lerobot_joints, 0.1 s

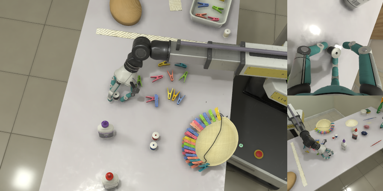R joints 68 98 118 30 -69 0, 441 -643 726, 57 -15 -81, 19 -93 30, 46, tips 0 -31 147, 27 16 147, -27 16 146. Torso joints 444. Camera 966 -313 2202, -36 -14 -92, -46 88 4
{"j1.pos": 67.6, "j2.pos": 98.4, "j3.pos": 118.3, "j4.pos": 30.3, "j5.pos": -69.3, "j6.pos": 0.3, "grip.pos": 33, "thumb_x.pos": 0.0, "thumb_y.pos": -31.1, "thumb_z.pos": 146.7, "index_x.pos": 26.8, "index_y.pos": 15.9, "index_z.pos": 146.7, "middle_x.pos": -27.2, "middle_y.pos": 15.9, "middle_z.pos": 146.2, "t1.pos": 444.4}

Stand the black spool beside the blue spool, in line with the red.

{"j1.pos": 67.6, "j2.pos": 98.4, "j3.pos": 118.3, "j4.pos": 30.4, "j5.pos": -69.4, "j6.pos": 0.2, "grip.pos": 32, "thumb_x.pos": 0.0, "thumb_y.pos": -28.5, "thumb_z.pos": 147.1, "index_x.pos": 25.0, "index_y.pos": 14.3, "index_z.pos": 146.6, "middle_x.pos": -25.4, "middle_y.pos": 15.0, "middle_z.pos": 146.8, "t1.pos": 444.4}
